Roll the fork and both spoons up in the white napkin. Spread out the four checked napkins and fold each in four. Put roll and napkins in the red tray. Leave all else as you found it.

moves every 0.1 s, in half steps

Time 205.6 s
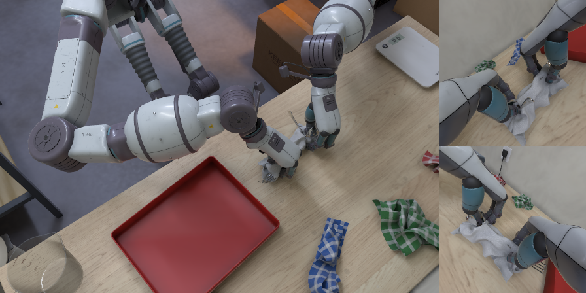C561 R536731365503600509585502447000t524550653i529569655m506562654e400705365 L561731386491600498461498592000t523448652i529427654m506435654e608699513

hold
hold
hold
hold
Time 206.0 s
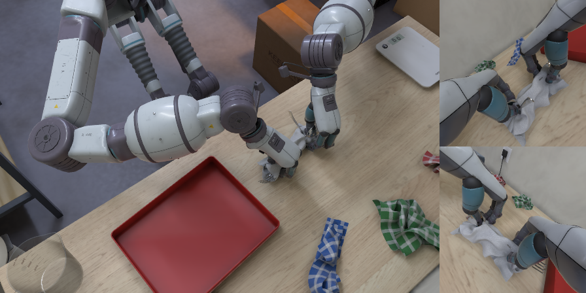C561 R536731365503600509585502447000t524550653i529569655m506562654e400705365 L560731386491600498461498592000t523448652i529427654m506435654e608699513

hold
hold
hold
hold
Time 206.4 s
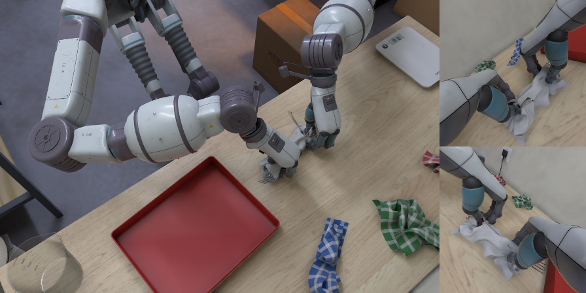C561 R536731365503600509585502447000t524550653i529569655m506562654e400705365 L560731386491600498461498592000t523448652i529427654m506435654e608699513

hold
hold
hold
hold
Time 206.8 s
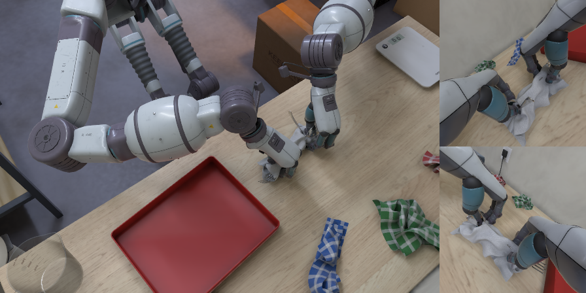C561 R536731365503600509585502447000t524550653i529569655m506562654e400705365 L560731386491600498461498592000t523448652i529427654m506435654e608699513

hold
hold
hold
hold
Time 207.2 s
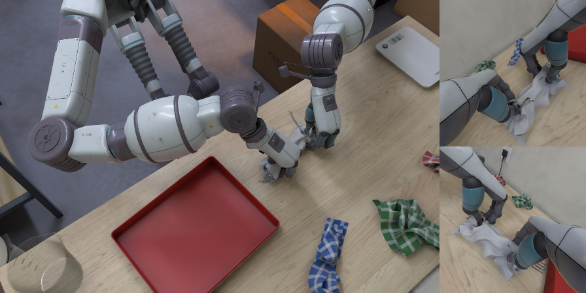C561 R536731365503600509585502447000t524550653i529569655m506562654e400705365 L560731386491600498461498592000t523448652i529427654m506435654e608699513

hold
hold
hold
hold
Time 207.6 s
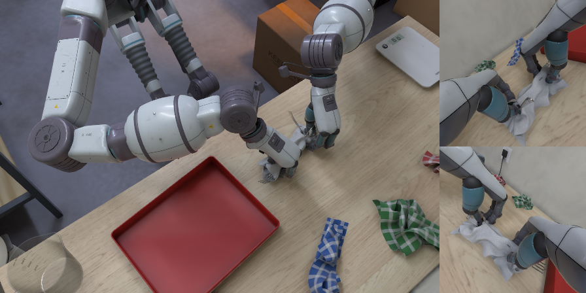C561 R536731365503600509585502447000t524550653i529569655m506562654e400705365 L560731386491600498461498592000t523448652i529427654m506435654e608699513

hold
hold
hold
hold
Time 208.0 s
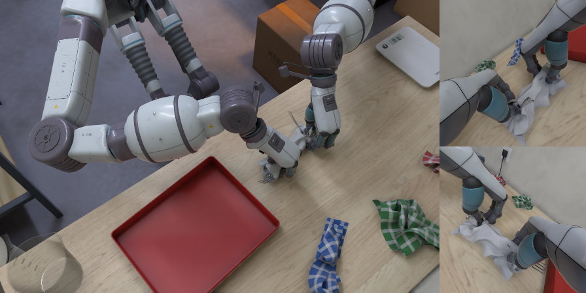C561 R536731365503600509585502447000t524550653i529569655m506562654e400705365 L560731386491600498461498592000t523448652i529427654m506435654e608699513

hold
hold
hold
hold
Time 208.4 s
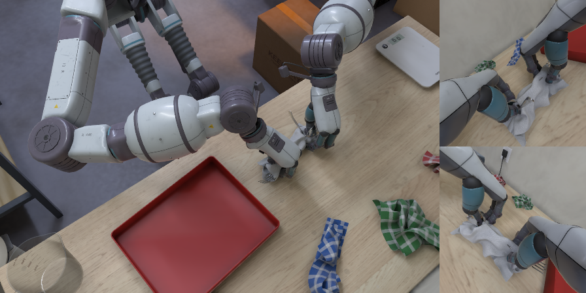C561 R536731365503600509585502447000t524550653i529569655m506562654e400705365 L560731386491600498461498592000t523448652i529427654m506435654e608699513

hold
hold
hold
hold
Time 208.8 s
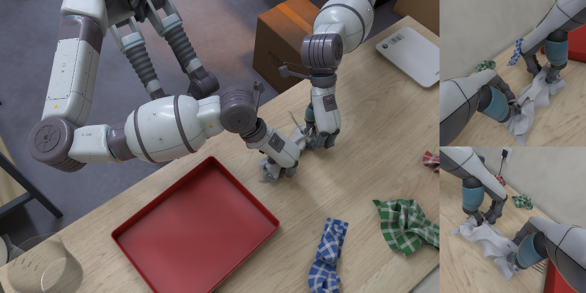C561 R536731365503600509585502447000t524550653i529569655m506562654e400705365 L560731386491600498461498592000t523448652i529427654m506435654e608699513

hold
hold
hold
hold
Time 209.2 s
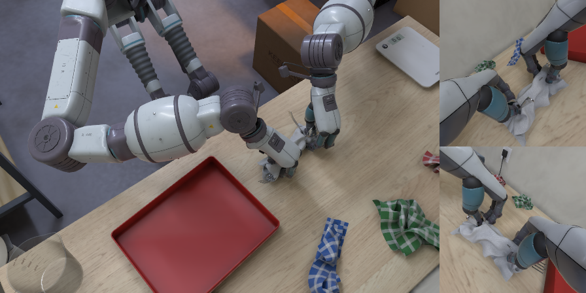C561 R536731365503600509585502447000t524550653i529569655m506562654e400705365 L560731386491600498461498592000t523448652i529427654m506435654e608699513

hold
hold
hold
hold
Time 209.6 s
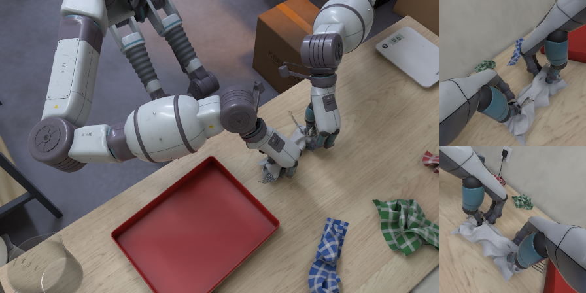C561 R536731365503600509585502447000t524550653i529569655m506562654e400705365 L560731386491600498461498592000t523448652i529427654m506435654e608699513

hold
hold
hold
Rm500497499 Lt500492497
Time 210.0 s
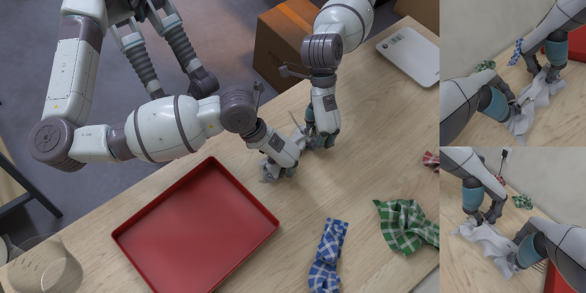C561 R536731365503600509585502447000t524550653i529569655m506562654e400705365 L560731386491600498461498592000t523448652i529427654m506435654e608699513

Rt499502498i500498498m500505500 Lt499501500i501500500m500496500
Rt498488500i501511500m500514500 Lt499515501i501491501m500485501
Rt498480500i500514500m500521501 Lt499523501i500485501m500479500
Rt498480501i500516500m500515500 Lt499522501m500482500
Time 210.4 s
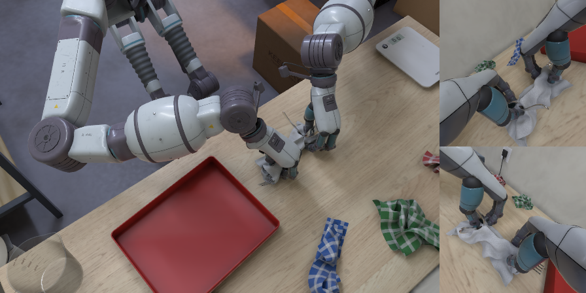C561 R536731365503600509585502447016t522540653i530578655m506575654e400705365 L561731386491600498461498592020t522460653i530419655m506421655e608699513

Rt499489500i500509500m500511500 Li500493500
Ri500504500 Lt500505500
Lt500501500
hold
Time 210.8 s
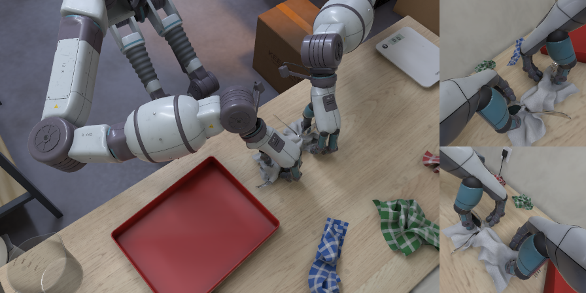C561 R536731365503600509585502447036t521530653i530587655m506586654e400705365 L560731386491600498461498592041t521473653i530412655m506411654e608699513

hold
hold
hold
hold
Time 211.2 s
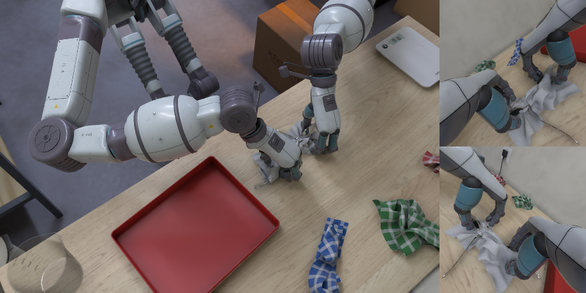C561 R536731365503600509585502447037t521529653i530587655m506586654e400705365 L560731386491600498461498592041t521473654i530412655m506411654e608699513

R500496500 L500496500
R500492500 L502490500
R500486500 L502486502
R500484500 L502484502
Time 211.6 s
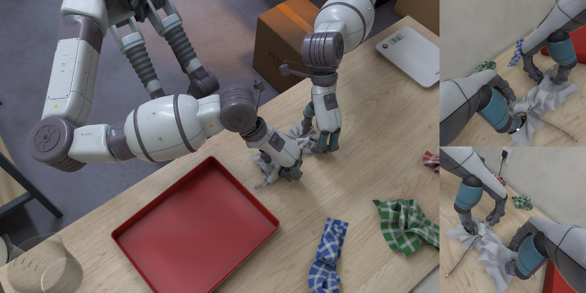C561 R536730365503600509585502447037t521529653i530587655m506586654e401704364 L561729386491600498461498592041t521473654i530412655m506411654e608699513

R500480500 L502482502
R500480500 L502480502
R500478500 L504478502
R498478500 L504478502
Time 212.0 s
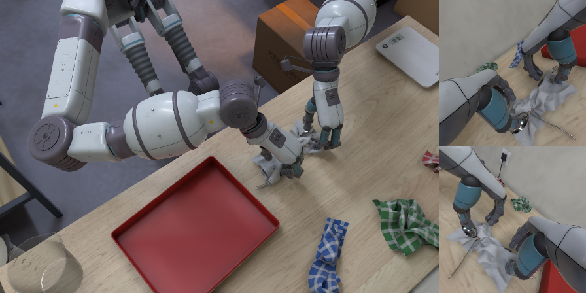C561 R536726365503600509585502447037t521529653i530587655m506586654e401702364 L561725387491600498461498592041t521473654i530412655m506411654e609697513

R498478500 L504478502
R498482500 L504480502
R496484498 L506482505e504484504
R492484495 L509484507
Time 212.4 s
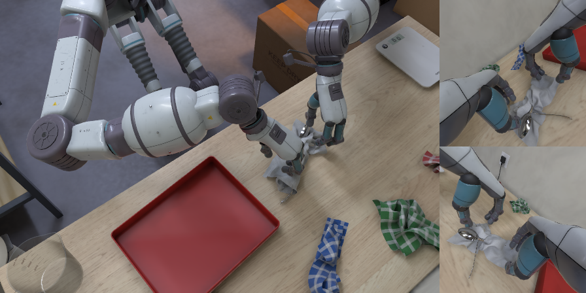C561 R535721365503600509585502447037t521529653i530587655m506586654e402701364 L562721387491600498461498592041t521473654i530412655m506411654e609695513

R485482491498500500500 L513482511500500498500
R475480488 L515482515500502498500
R467480483498502500500e468480499 L516482518500502498500
R462482480498502502500e464482501 L520482520500502498500
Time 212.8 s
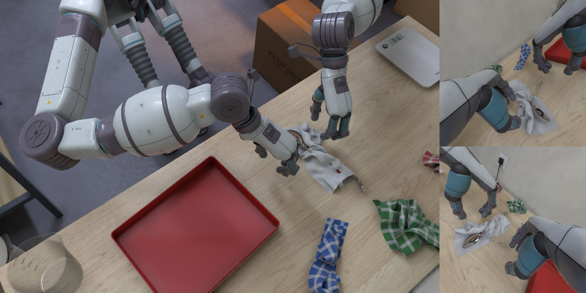C561 R531718362503600507584501446037t521529653i530587655m506586654e397698364 L565717390492600498462499592041t521473654i530412655m506411654e610693516

R456482478e462486502 L524482522502500496500
R454484478498500502500 L526482525502500496500
R450482473496502502500 L526482527500502496500
R448482473496502502500 L528480527500502496500
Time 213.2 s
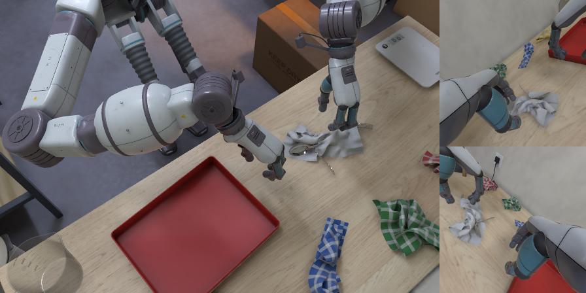C561 R521714357502600505584501445037t521529653i530587655m506586654e388696364 L571714395495600499462499593041t521473654i530412655m506411654e611690522

R448484475496500502500 L527482529
R448486475498500502500 L526484527502502496500
R450486475498502502500 L524488524
R452488473498502502500e455484510 L524488522500502496500
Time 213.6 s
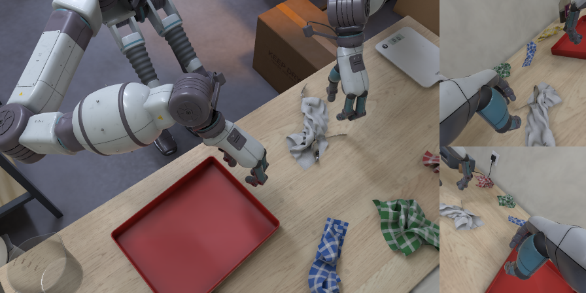C561 R510710352501600502583500445037t521529653i530587655m506586654e379694366 L576710401497600499463500593041t521473654i530412655m506411654e613689528

R456490476498502502500 L522490522
R462488480498502502500 L520488520500500498500
R469492485498500502500 L516492518502500498500
R475494488498500502500 L513494511
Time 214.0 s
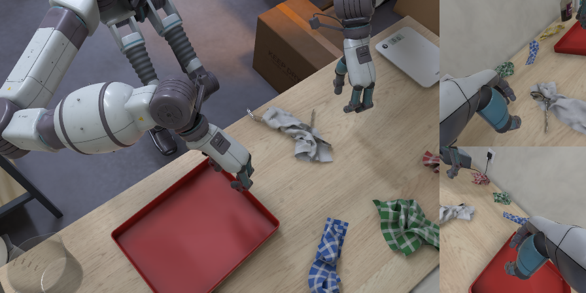C561 R502708348501600501583500444037t521529653i530587655m506586654e371692368 L580708405499600499464500593041t521473654i530412655m506411654e613688533

R487498493 L507498507
Le501492506
R500500500
hold
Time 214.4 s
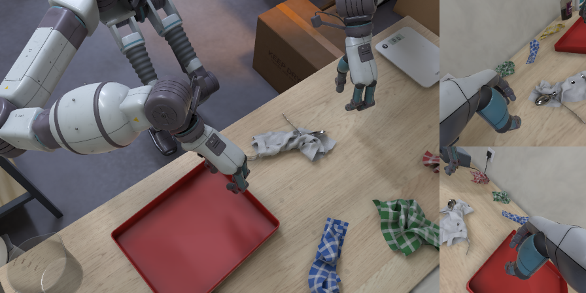C561 R500708347500600500583500444037t521529653i530587655m506586654e370692369 L582708406499600500464500593041t521473654i530412655m506411654e613687534

hold
hold
hold
hold
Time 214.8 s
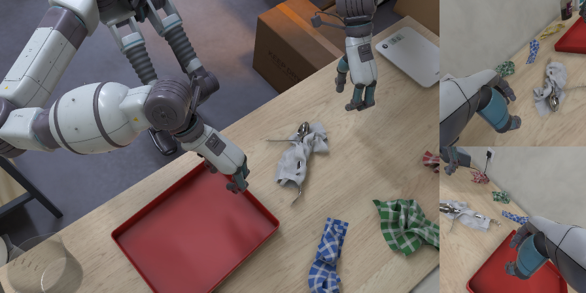C561 R499708347500600500583500444037t521529653i530587655m506586654e370692369 L581708406499600500464500593041t521473654i530412655m506411654e613686534

hold
hold
hold
hold
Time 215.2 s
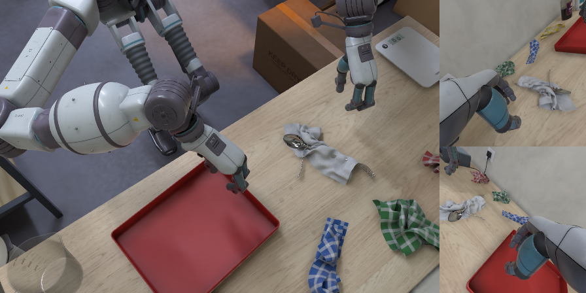C561 R500708347500600500583500444037t521529653i530587655m506586654e370692369 L581708406499600500464500593041t521473654i530412655m506411654e613686534

hold
hold
hold
hold
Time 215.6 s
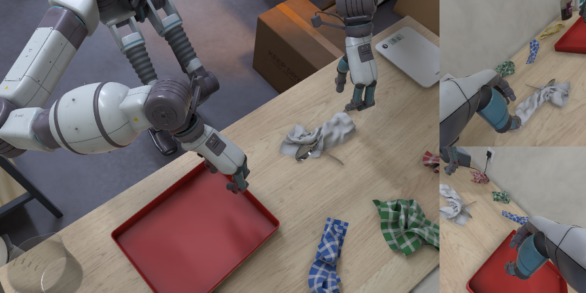C561 R500708347500600500583500444037t521529653i530587655m506586654e370692369 L581708406499600500464500593041t521473654i530412655m506411654e613686534

hold
hold
hold
hold
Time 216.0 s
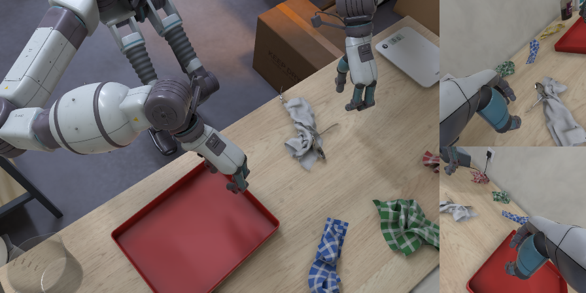C561 R500708347500600500583500444037t521529653i530587655m506586654e370692369 L581708406499600500464500593041t521473654i530412655m506411654e613686534

hold
hold
hold
hold
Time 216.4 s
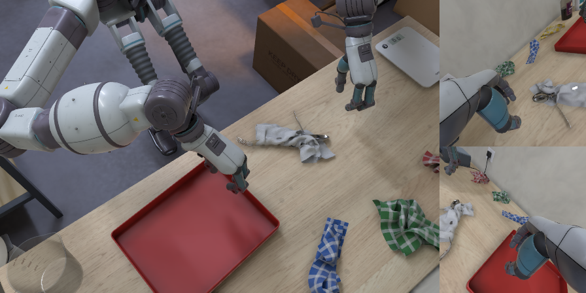C561 R500708347500600500583500444037t521529653i530587655m506586654e370692369 L581708406499600500464500593041t521473654i530412655m506411654e613686534

hold
hold
hold
hold
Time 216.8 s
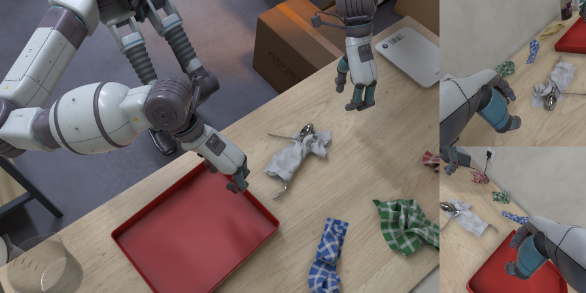C561 R500708347500600500583500444037t521529653i530587655m506586654e370692369 L581708406499600500464500593041t521473654i530412655m506411654e613686534

hold
hold
hold
hold
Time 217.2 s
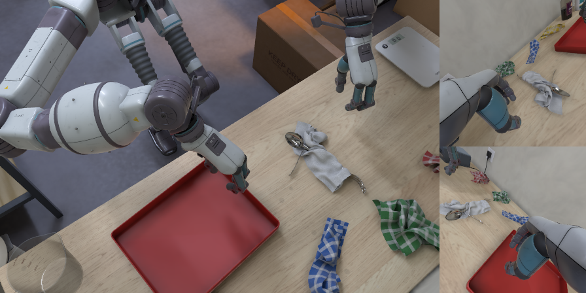C561 R500708347500600500583500444037t521529653i530587655m506586654e370692369 L581708406499600500464500593041t521473654i530412655m506411654e613686534

hold
hold
hold
hold
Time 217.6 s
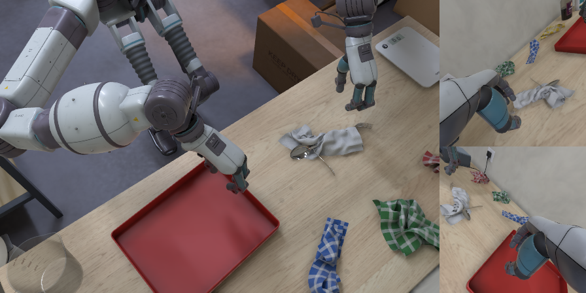C561 R500708347500600500583500444037t521529653i530587655m506586654e370692369 L581708406499600500464500593041t521473654i530412655m506411654e613686534

hold
hold
hold
hold
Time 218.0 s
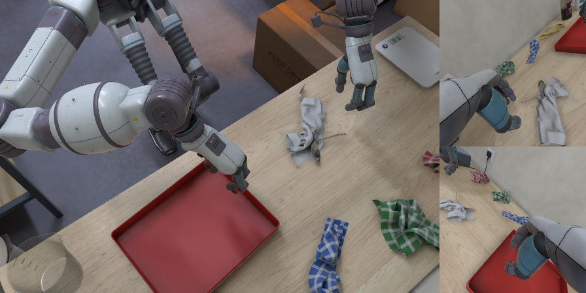C561 R500708347500600500583500444037t521529653i530587655m506586654e370692369 L581708406499600500464500593041t521473654i530412655m506411654e613686534

hold
hold
hold
hold
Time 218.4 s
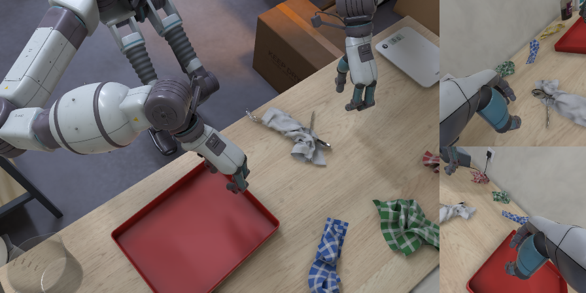C561 R500708347500600500583500444037t521529653i530587655m506586654e370692369 L581708406499600500464500593041t521473654i530412655m506411654e613686534

hold
hold
hold
hold
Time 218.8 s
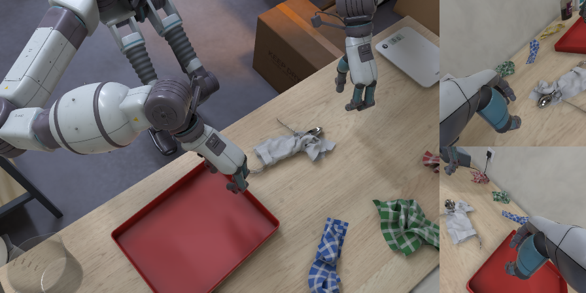C561 R500708347500600500583500444037t521529653i530587655m506586654e370692369 L581708406499600500464500593041t521473654i530412655m506411654e613686534

hold
hold
hold
hold
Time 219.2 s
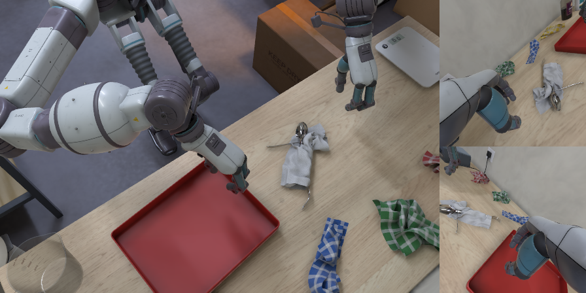C561 R500708347500600500583500444037t521529653i530587655m506586654e370692369 L581708406499600500464500593041t521473654i530412655m506411654e613686534

hold
hold
hold
hold
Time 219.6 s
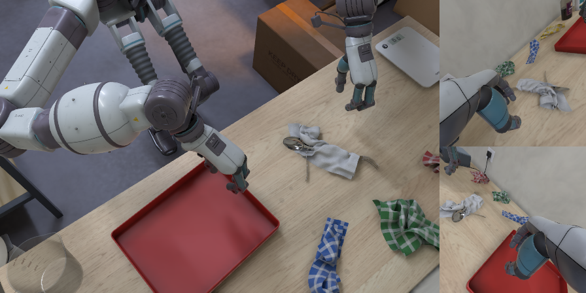C561 R500708347500600500583500444037t521529653i530587655m506586654e370692369 L581708406499600500464500593041t521473654i530412655m506411654e613686534

hold
hold
hold
hold
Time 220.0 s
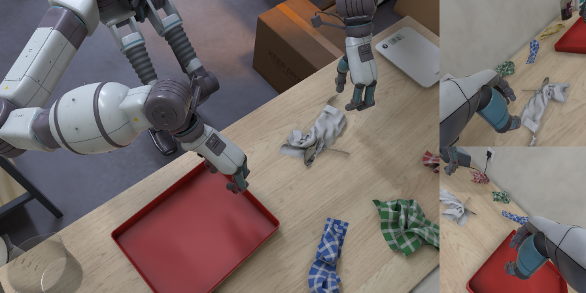C561 R500708347500600500583500444037t521529653i530587655m506586654e370692369 L581708406499600500464500593041t521473654i530412655m506411654e613686534

hold
hold
R517502508502504504500t500497500i500503500m500503500
R537502518505506509500t500494500i500506500m500507500
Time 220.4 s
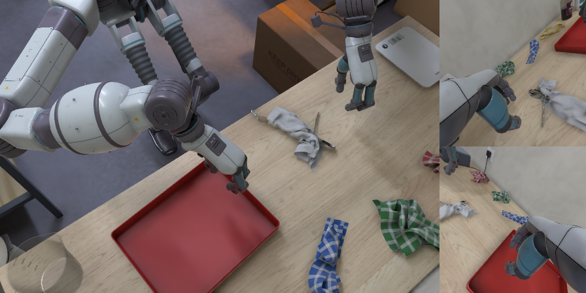C561 R500708347499600501582501443038t521529653i530587655m506587654e371692368 L581708406499600500464500593041t521473654i530412655m506411654e613686534

R554504525509510511500t500491500i500509500m500509500
R562506528511512513500t500489500i500510500m500510500e586490478
R565508532511514515500t500488500i500511500m500511500e592488481
R567508534511516515500t500488500i500511500m500511500e602488483
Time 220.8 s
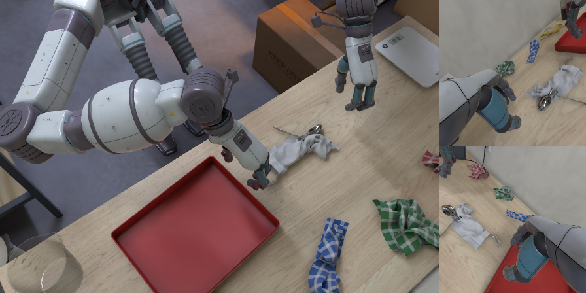C561 R512709353491599509577513437062t521517653i530599655m506599654e389690364 L582708406499600500464500593041t521473654i530412655m506411654e613687534

R567510536513516515500t500489500i500511500m500511500e599492489
R565514534513516515500t501490500i500510500m500510500e597494493
R559514532511516513500e587496498
R552518529511516513500e574500501 L500502500
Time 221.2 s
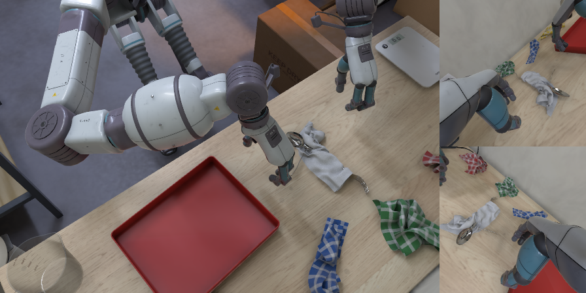C561 R525712361482596520566527430088t521504653i530612655m506612654e409689362 L582708406499600500464500593041t521473654i530412655m506411654e613687534

R542520524509516511500e562498502
R534528521509516509500t500499500
R525532516507512507500
R515536509506508505500
